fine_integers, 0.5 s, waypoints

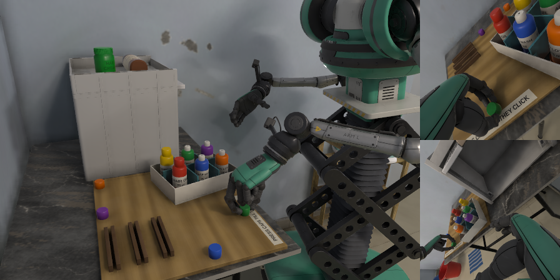R 305 -161 834, -4 98 -20, 93 -3 -37, 96, tips 15 -12 123, 21 106 124, 4 106 125, -13 107 122, -28 104 102. L 393 249 730, 0 0 -100, -99 -17 0, 19, tips 15 -30 124, 24 -64 125, 6 -64 125, -9 -40 61, -21 -40 55. Base. Camera 528 879 1146, -8 -93 -37, -100 8 1
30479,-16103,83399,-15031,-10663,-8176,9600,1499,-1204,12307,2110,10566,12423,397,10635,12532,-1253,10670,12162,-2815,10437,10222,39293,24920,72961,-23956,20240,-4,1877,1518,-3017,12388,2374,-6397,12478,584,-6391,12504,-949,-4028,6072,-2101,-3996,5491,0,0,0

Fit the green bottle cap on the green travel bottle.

30487,-16105,83378,-15031,-10662,-8174,9600,1492,-1200,12307,2112,10562,12425,393,10631,12533,-1256,10666,12164,-2816,10434,10224,39342,24844,78798,-23958,20240,-6,384,1519,-3825,12185,2275,-6005,12382,580,-5999,12301,-996,-4140,5692,-2122,-4126,5150,9,-7,0
